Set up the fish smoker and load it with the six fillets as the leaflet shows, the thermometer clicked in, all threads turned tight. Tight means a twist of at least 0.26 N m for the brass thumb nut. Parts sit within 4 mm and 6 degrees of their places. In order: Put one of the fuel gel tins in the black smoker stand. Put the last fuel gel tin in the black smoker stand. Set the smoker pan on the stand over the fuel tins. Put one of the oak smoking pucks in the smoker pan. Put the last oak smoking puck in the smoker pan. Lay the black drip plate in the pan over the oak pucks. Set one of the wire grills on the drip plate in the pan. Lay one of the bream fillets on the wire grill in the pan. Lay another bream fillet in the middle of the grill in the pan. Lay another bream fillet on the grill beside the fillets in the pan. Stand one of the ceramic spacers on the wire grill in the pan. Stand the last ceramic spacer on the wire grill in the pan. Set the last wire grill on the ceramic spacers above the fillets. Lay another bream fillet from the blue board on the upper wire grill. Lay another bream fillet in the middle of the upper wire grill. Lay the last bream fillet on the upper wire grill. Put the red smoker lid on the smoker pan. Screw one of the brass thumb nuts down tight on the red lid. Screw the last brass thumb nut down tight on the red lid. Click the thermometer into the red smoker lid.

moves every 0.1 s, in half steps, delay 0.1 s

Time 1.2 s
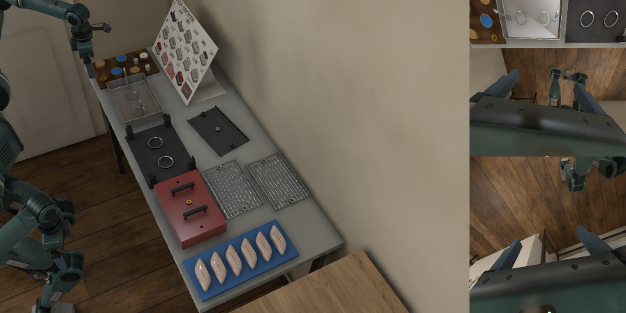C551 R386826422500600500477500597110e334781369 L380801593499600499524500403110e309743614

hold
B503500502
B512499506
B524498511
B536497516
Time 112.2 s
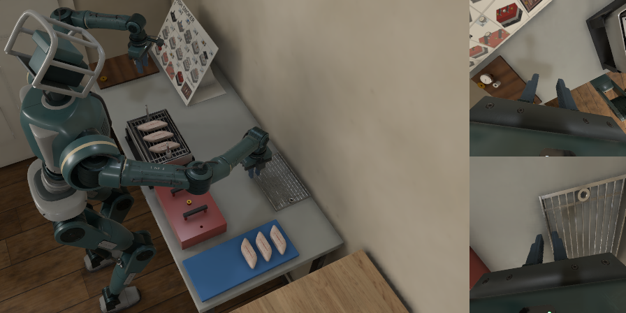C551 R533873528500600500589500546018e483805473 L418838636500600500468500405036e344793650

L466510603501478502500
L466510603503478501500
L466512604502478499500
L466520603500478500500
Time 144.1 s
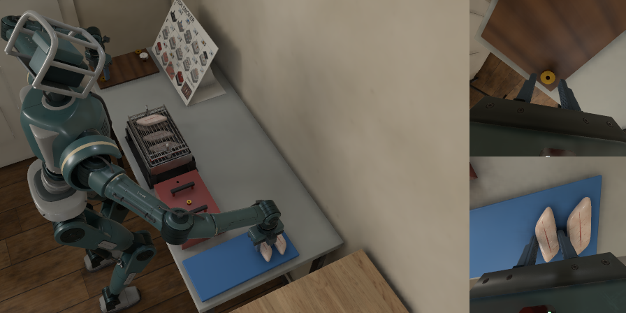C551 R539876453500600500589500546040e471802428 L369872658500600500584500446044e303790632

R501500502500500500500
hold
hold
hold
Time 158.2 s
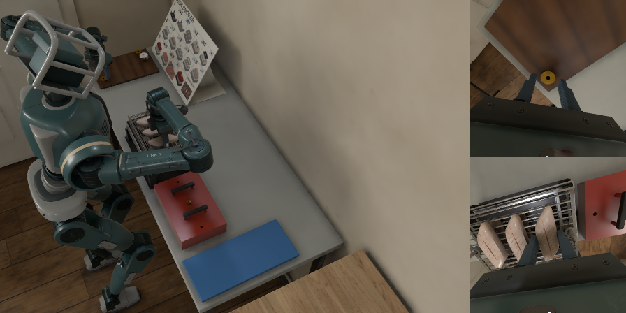C551 R448845543501600499544499410038e484784479 L368872658500600500590500457044e303790631

hold
R500500500
hold
hold
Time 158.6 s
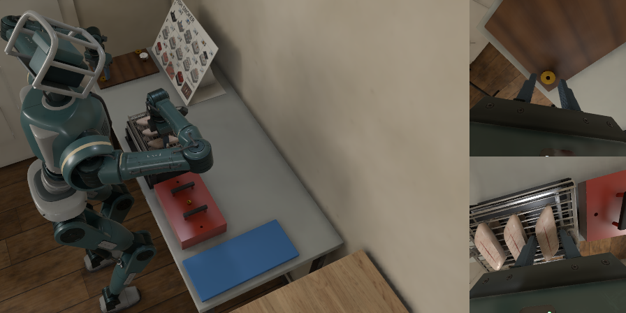C551 R448846543501600499544499410046e484785479 L368872658500600500590500457044e303790631

hold
R500478500 L500488500500496500500
R502452499 L500480500500492500500
R504428494 L500486500500486500500
R509418484500500500497 L500498500500482500500
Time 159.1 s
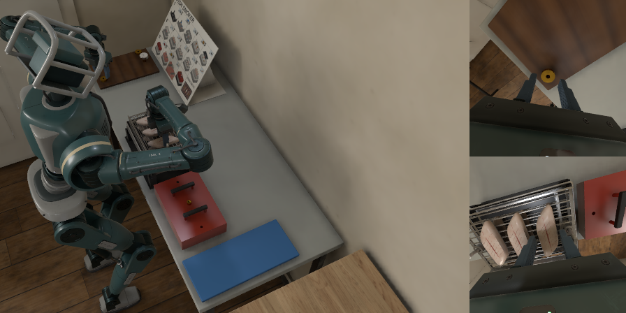C551 R448841543501600499544499410046e483782478 L368869658500600500592500460044e302790631

R522438457500500500496 L500510500500486500500
R534468430 L500518500500492500500
R541500416501500502497 L499512498
R541522414 L499504498
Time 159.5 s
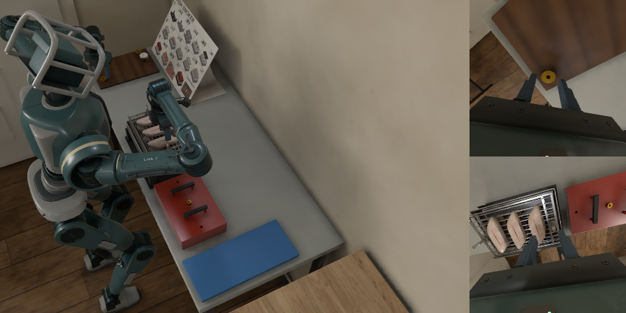C551 R453828534501600500544499410042e483777466 L368871658500600500595500469044e303790631

R541534414500500500497e478526395
R541538416e469524400
R539538417497498499497
R539536417
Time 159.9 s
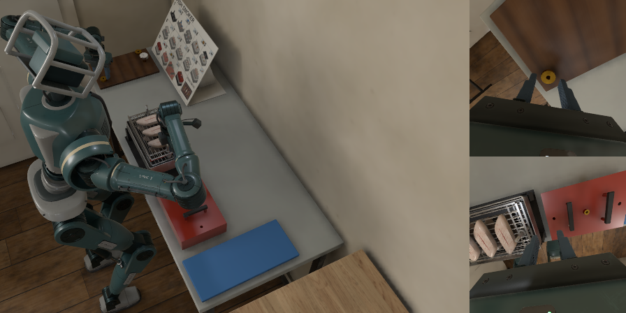C551 R462834515500600501544500410036e478783442 L368871658500600500595500470044e303789631

R541536416
R541536416500500500500
R541536416
R539536417
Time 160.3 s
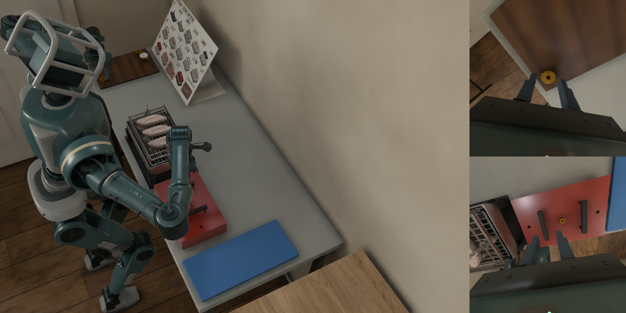C551 R470842497500600500545500411033e467789422 L368871658500600500595500470044e303789631

R538536424
R532536432
R523532453
R512526474
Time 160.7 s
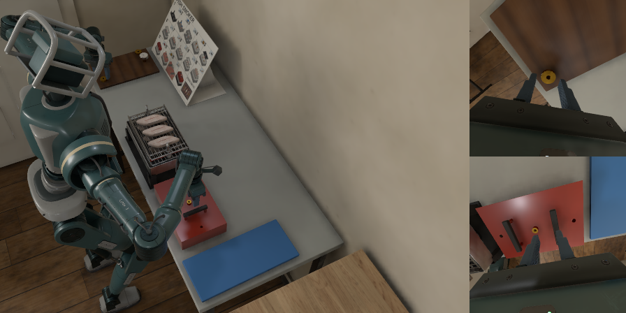C551 R479850480500600500545500411033e454793410 L368871658500600500595500470044e303789631

R505516490
hold
hold
R501498502
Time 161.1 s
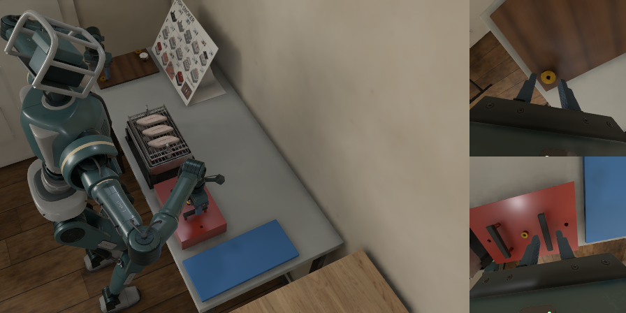C551 R480854476500600500545500411033e451793408 L368871658500600500595500470044e303789631

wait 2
R497522503
R496542506
R497546503
R498538501
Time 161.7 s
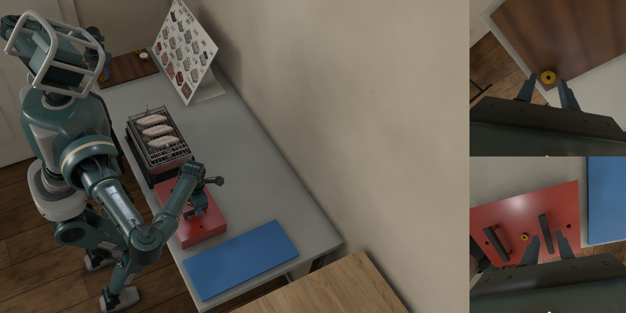C551 R480858477500600500545500411033e452794408 L368871658500600500595500470044e303789631

R498522501
hold
hold
R502500499500500500467
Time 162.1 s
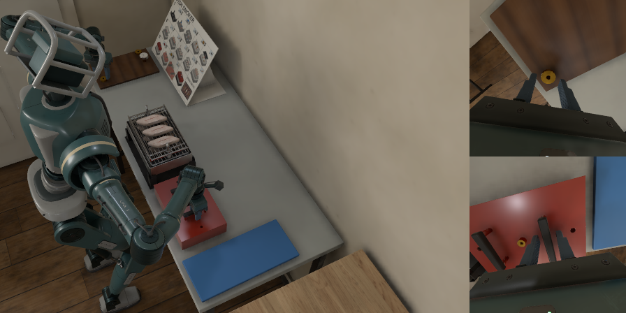C551 R479864477500600500545500411033e453794409 L368871658500600500595500470044e303789631

hold
R500500500
hold
hold
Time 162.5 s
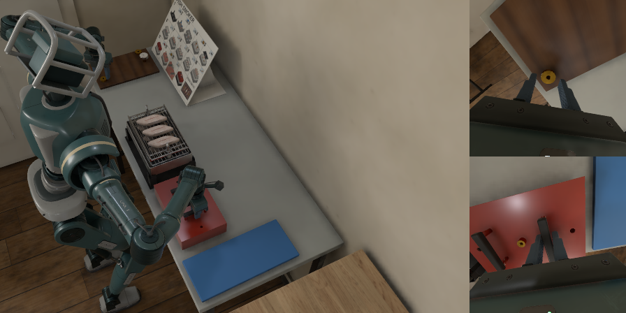C551 R480864477500600500545500411015e453794409 L368871658500600500595500470044e303789631

hold
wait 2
R500474500
R500444500
R501414502
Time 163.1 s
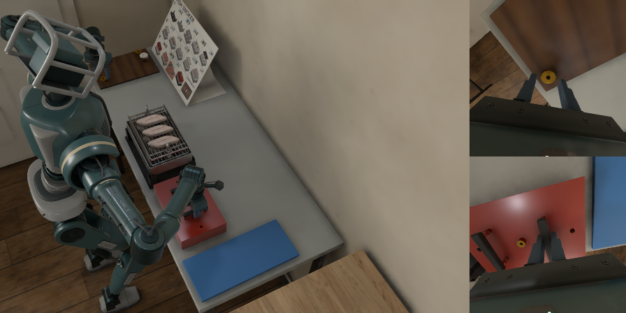C551 R480862477500600499545499411014e453794409 L368871658500600500595500470044e303789631

R500394500
R501386502
R500388504
R493392515
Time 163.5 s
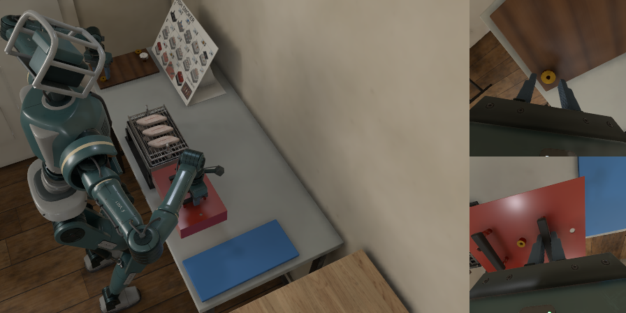C551 R480841477500600500545500411014e452792408 L368871658500600500595500470044e303789631

R486398531e531472527
R477410551e545462541
R469426571e555458556
R461446585e558456570
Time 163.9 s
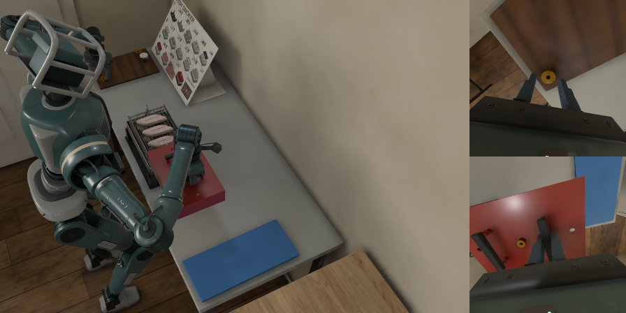C551 R476819484500600500545499411014e459786414 L368871658500600500595500470044e303789631

R455464592
R453480597
R454488599
R454494600
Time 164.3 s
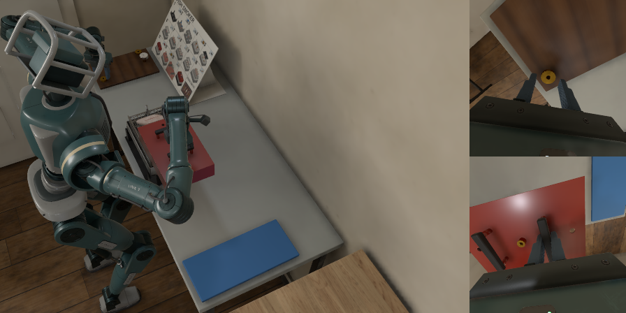C551 R467811503501600499545498411014e472777432 L368871658500600500595500470044e303789631

R454500599
R452502599e523470602
R454502599e514472606
R456504593e507478600
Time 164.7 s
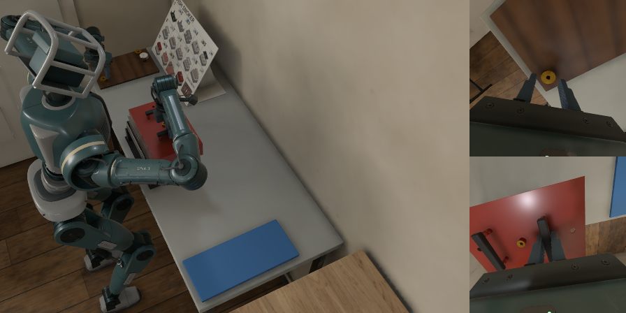C551 R457811524501600498545498411014e479770456 L368871658500600500595500470044e303789631

R459508586e502488591
R471512564e499496566
R483514540e499502537 L500500500
R494508517
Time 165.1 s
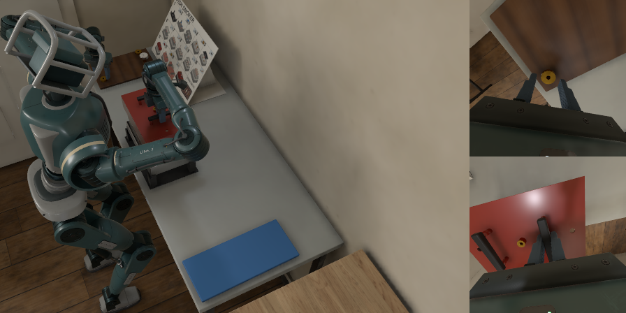C551 R448813542501600499545498411014e480766476 L368872658500600500595500470044e303789631

R498502505
hold
hold
R501512502504500500500
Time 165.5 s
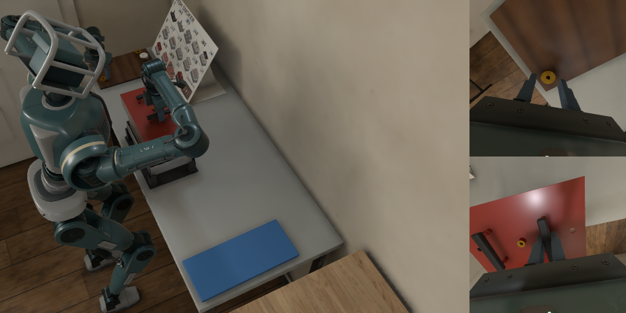C551 R447815544501600499545499411014e480766478 L368871658500600500595500470044e303790631

R501532502
R500550500
R500558500503500503500
R500552500
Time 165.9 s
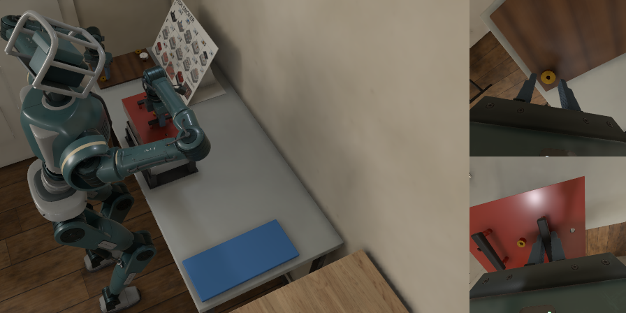C551 R448823545501600500545500410014e481770478 L368871658500600500595500470044e303790631

R500540500
R498526501
R498518501
R500512500
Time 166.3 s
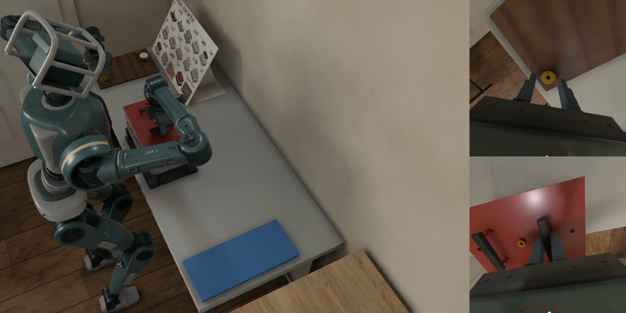C551 R448832545501600501545500411014e482775478 L368871658500600500595500470044e303790631

R500510500
R500506500
hold
hold
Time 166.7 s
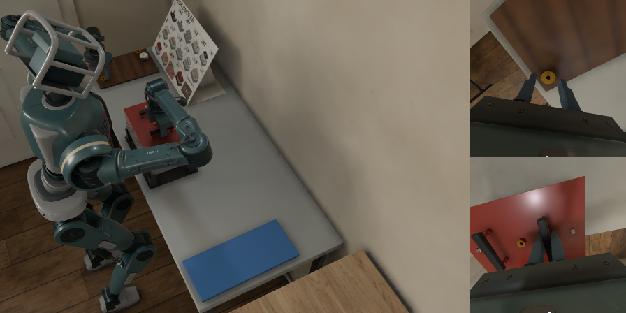C551 R448835545501600501545500411014e482777478 L368871658500600500595500470044e303790631

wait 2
R498498501
R498500501
R498506501
R498508501
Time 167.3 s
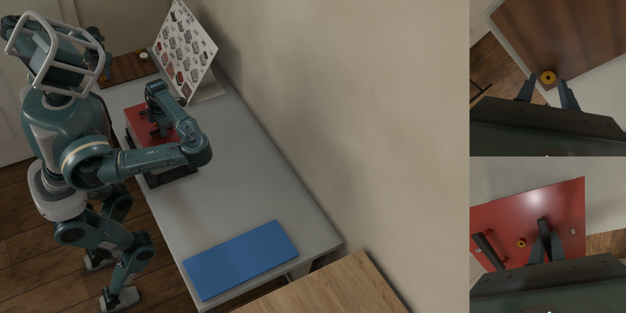C551 R448835545501600501545501410014e483777478 L368871658500600500595500470044e303790631

R498506501
R501504502500500500514
hold
R500500500
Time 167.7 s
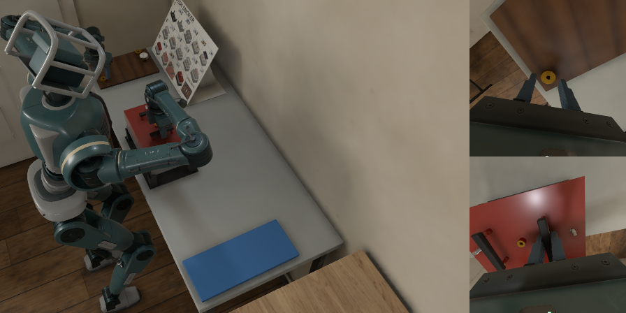C551 R448837545501600500545500410019e483778479 L368871658500600500595500470044e303789631

hold
hold
hold
R500476500 L501512502
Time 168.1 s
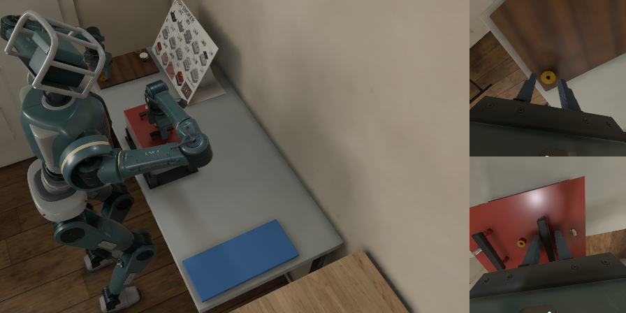C551 R448837545500600501545500410028e483778479 L368871658500600500595500470044e303789631

R506452500 L501524502
R537450495 L501526502
R569462491 L503522501500500500460
R593486486 L502512499500500500460
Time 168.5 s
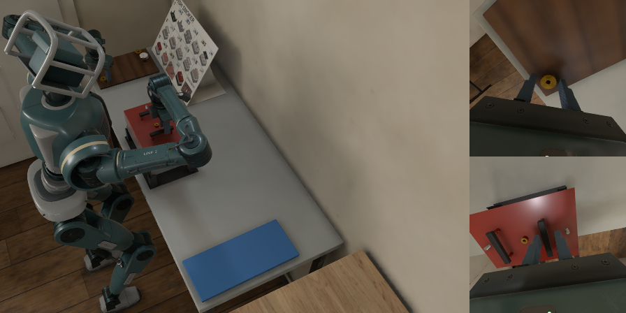C551 R453828544501600501545500411028e482775476 L368876658500600500595500470044e304790633

R601508486 L500504500500500500460
R603516485
R603516485e501512474
R604516487499500498500e500508483
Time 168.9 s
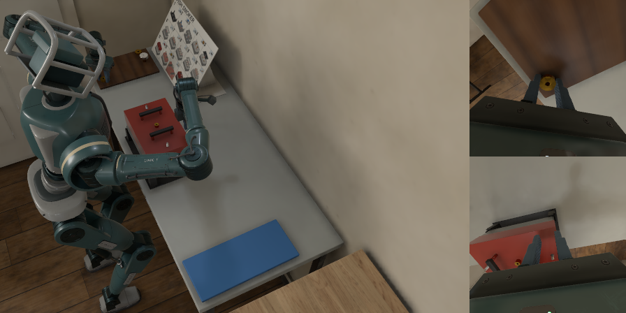C551 R475829541500600501545501411028e483778467 L369877658500600500595500470029e305790633

R604516487
R599516486
R589514488
R567510490
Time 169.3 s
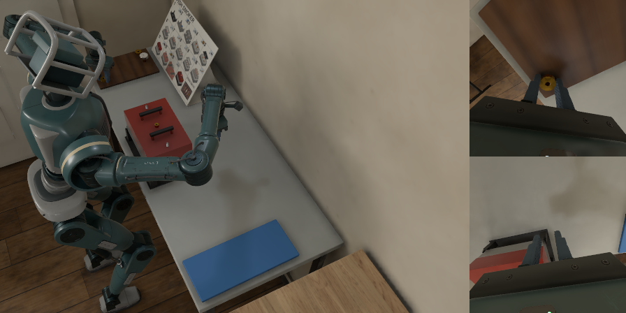C551 R497833538500600501545501410028e483781464 L369877658500600500595500470029e305790633

R545506494
R523504498
hold
hold
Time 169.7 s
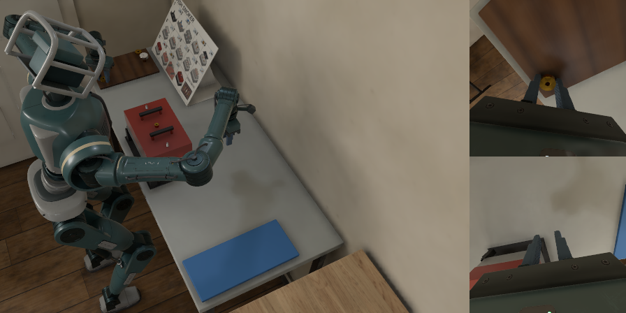C551 R506834537500600501545501411028e483782465 L369877658500600500595500470029e305790633

hold
hold
R500498500498500501500 L501476497
L504450494
R500500500500500500500 L518430478
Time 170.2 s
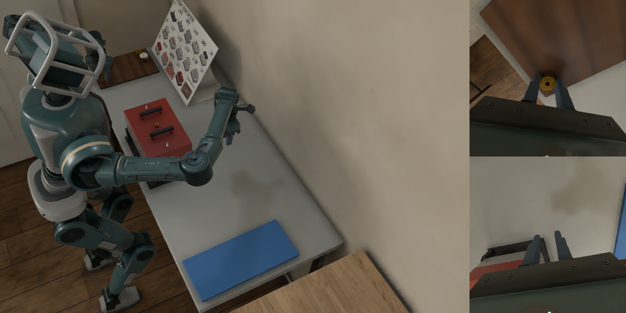C551 R506834537500600500545500411028e483782466 L369875658500600500595500470029e304790633

L533420462
L546426446500498500500
L555442435e520512518
L561454428500498500500e534516528
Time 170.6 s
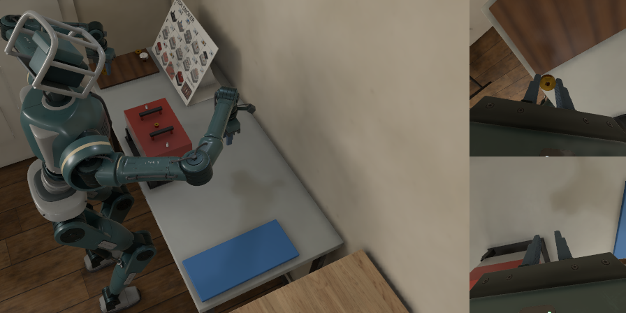C551 R506834537500600500545500411028e483782466 L375859650500600500595500470029e303789632

L564460425
L563466423
L565468422499498498500
L564470420
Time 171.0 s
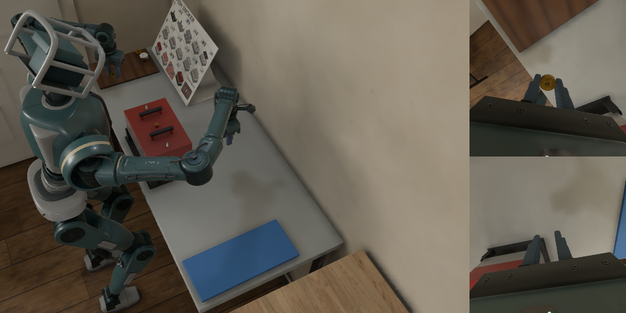C551 R506834537500600500545500411028e484782466 L388850634500600501596501471029e313792639

L562470419498498501500
L561470417498498501500
L561470417
L558470416499498498500e618492520
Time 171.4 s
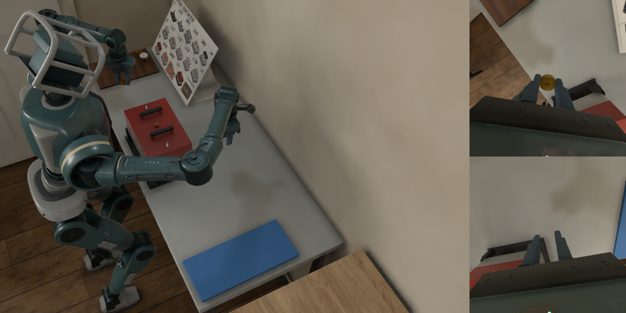C551 R506834537500600500545500411028e484782466 L402843616499600501596501472029e334793648

Re500500500 L556472415e621484508
L556470415497498499500
L556470415498496501500
L555470413
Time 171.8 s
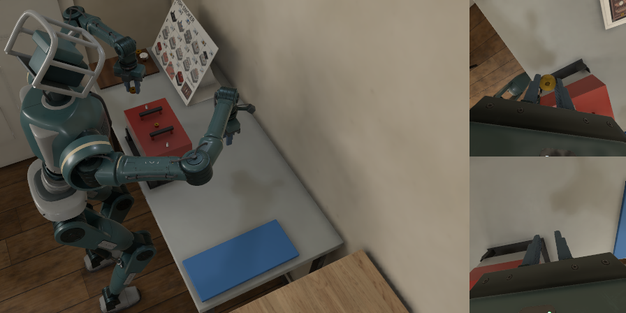C551 R506834537500600500545500411028e484782466 L414837598500600501596500473029e361790650

L552470412
L552470412
L551470415499498498500e599470446
L551470415e589466441
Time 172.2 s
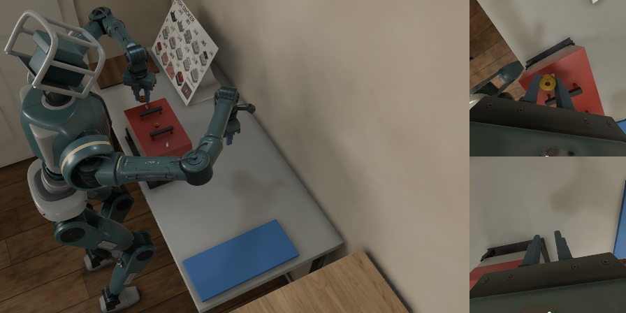C551 R506834537500600500545500411028e484782466 L426830579499600501597501475029e388786642

L551470413497498499500
L551470413498498501500
L551472413
L550476411
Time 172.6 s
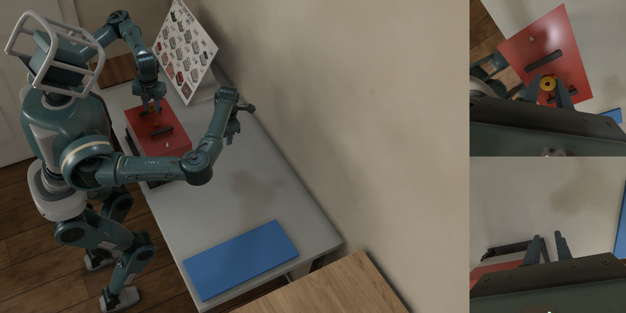C551 R506834537500600500545500411028e484782466 L438823560499600501597501477029e407779628

L551484413499498498500
L547504420
L541522433
L526534460
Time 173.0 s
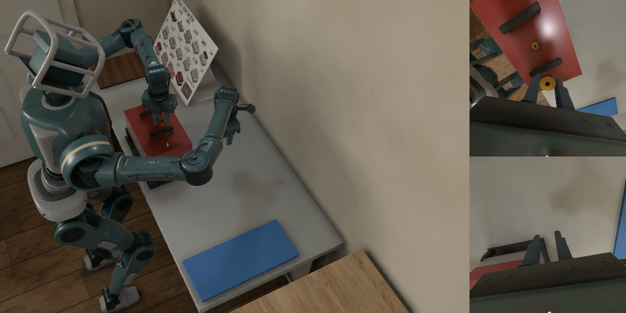C551 R506834537500600500545500411028e484782466 L448821541499600501598501478029e420776609

L510536486
L502522499
hold
hold
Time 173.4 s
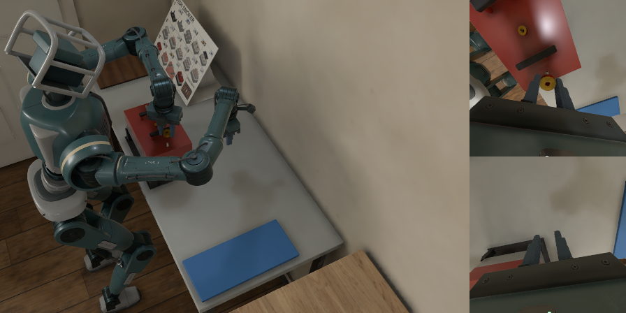C551 R506834537500600500545500411028e484782466 L452827535500600501598500478029e423779605

L499514498
L498526494
L497530493500498500500
L499530492
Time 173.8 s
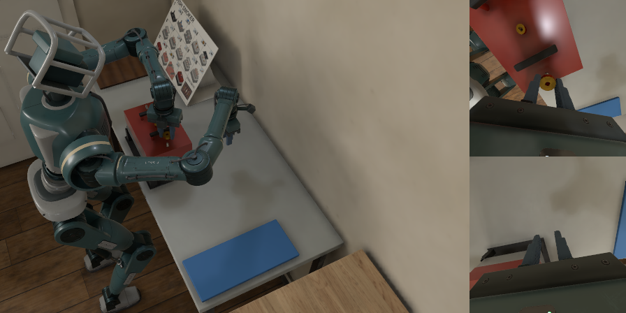C551 R506834537500600500545500411028e484782466 L452830535500600500597500478029e424781604

L500524494
L499518498
L498514501
L500512500
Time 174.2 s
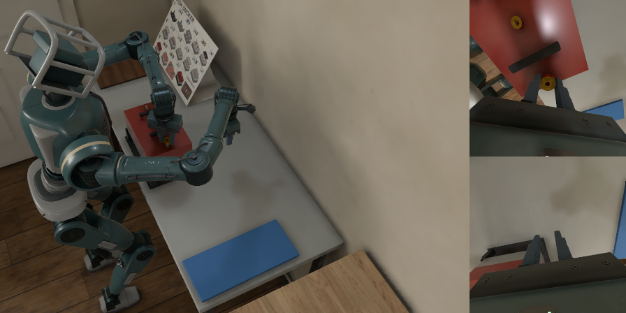C551 R506834537500600500545500411028e484782466 L451835534500600500598500479029e425783604

L500508500
hold
hold
hold
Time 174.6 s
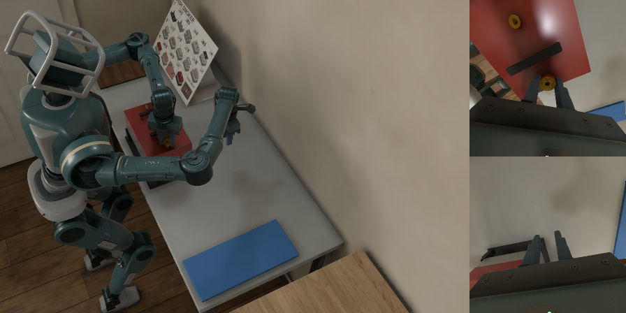C551 R506834537500600500545500411028e484782466 L451837534500600500598500479029e425784604

L500506500
L500512500500508500500
L500510500501546502500e500502500
L500506500500584500500e500502500
R500500500 L500506500500602500500
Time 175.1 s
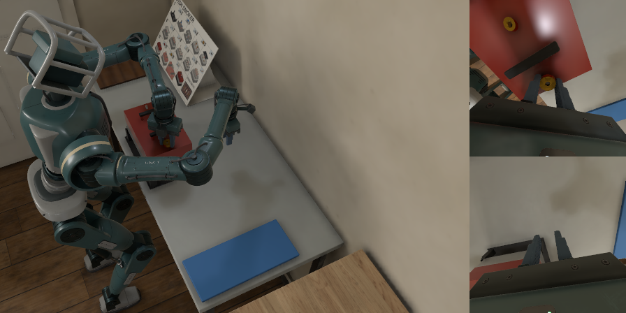C551 R506834537500600500545500411028e484782466 L451838534500600500594501465029e425785604

L500506500501606502500
L500506500501608502500
L500506500500608500500
L501506502501608502500e500504500
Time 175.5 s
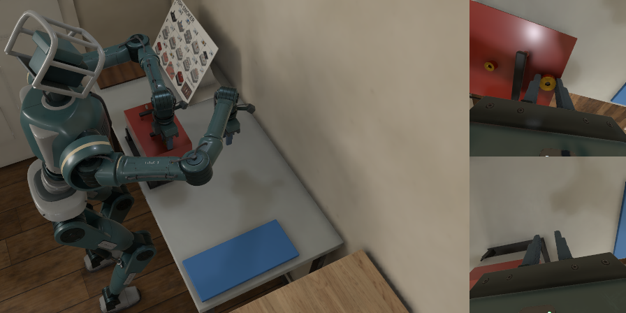C551 R505834537500600500545500411028e484782466 L451838534500600500541500409029e425787604

L501506502501608502500
L501506502500608500500
L501506502500606500500
L501506502501606502500
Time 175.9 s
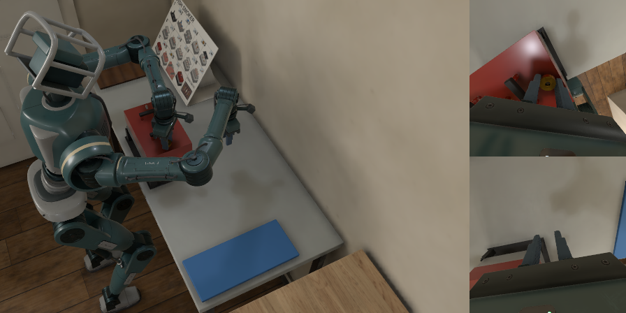C551 R505834537500600500545500411028e483783466 L451838533500600500462500407029e425788604

L501506502500608500500e500502500
L501506502500606500500
L501506502501606502500
L501506502500608500500
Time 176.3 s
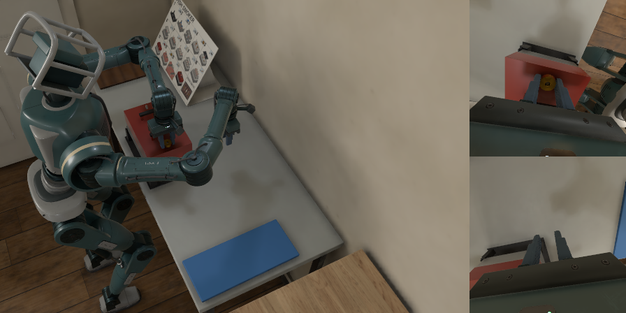C551 R505834537500600500545500411028e483783466 L451838533500600500407500462029e425789604

L501506502500608500500
L501506502501606502500e501502497
L501506502500606500500
L501506502500606500500
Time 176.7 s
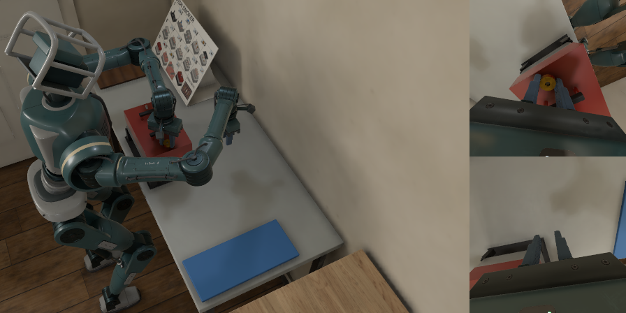C551 R505834537500600500545500411028e483783466 L451838533500600500409500541029e425790604

L501506502501608502500
L501506502500608500500
L501506502500608500500e501500497
L501506502501606502500
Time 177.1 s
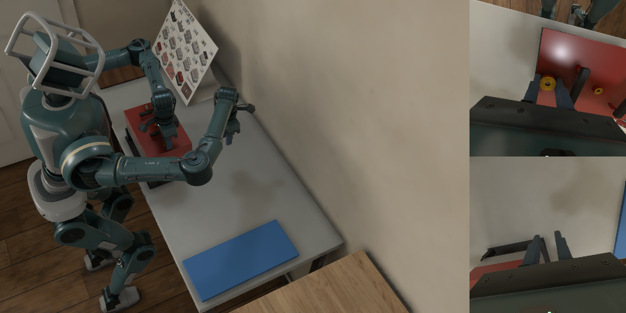C551 R505834537500600500545500411028e483783466 L451838533500600500466500594029e425791604

L501506502500606500500
L501506502500608500500
L501506502501602502500
L501506502500562500500
